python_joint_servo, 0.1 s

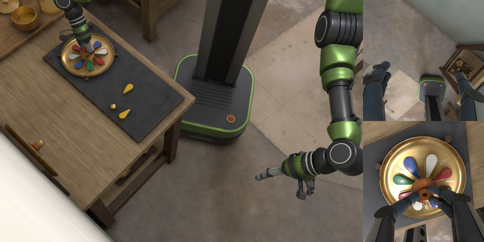R joints 70 8 62 33 -90 57, 266 -562 76, -4 -2 -100, -69 -72 4, 17, tips 0 -17 143, 12 18 145, -12 16 146. L joints 7 39 52 41 -91 81, 712 219 292, 9 0 -100, 0 -100 0, 126, tips 0 75 145, 12 -74 147, -12 -74 147. Torso joints 829. Base. Camera 1035 -88 1264, -42 -2 -91, -21 98 7
right.servo_j([1.228, 0.148, 1.086, 0.578, -1.566, 1.003])
right.gripper.move(0.017)
right.move_thumb(0.000, -0.017, 0.143)
right.move_index(0.012, 0.018, 0.145)
right.move_middle(-0.012, 0.016, 0.146)
left.servo_j([0.129, 0.675, 0.905, 0.709, -1.589, 1.417])
left.gripper.move(0.126)
left.move_thumb(0.000, 0.075, 0.145)
left.move_index(0.012, -0.074, 0.147)
left.move_middle(-0.012, -0.074, 0.147)
torso.move(0.829)
base.move(0.000, 0.000, 0.000)

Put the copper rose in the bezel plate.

right.servo_j([1.228, 0.160, 1.045, 0.578, -1.543, 0.988])
right.gripper.move(0.002)
right.move_thumb(0.000, -0.006, 0.140)
right.move_index(0.012, 0.008, 0.142)
right.move_middle(-0.012, 0.008, 0.143)
